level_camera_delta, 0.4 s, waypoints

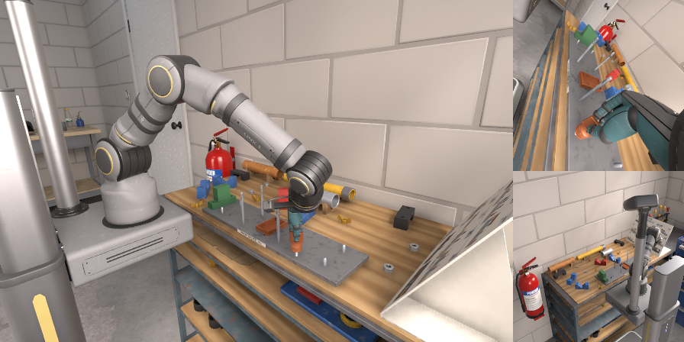R 81 330 575, 3 100 2, -1 -2 100, 0, tips 13 31 104, 18 45 105, 2 43 105. Base. Camera 411, -1 28 96, 100 4 0

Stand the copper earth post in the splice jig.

R501503501499500503501t499516493i499491496m502492496 B500501500
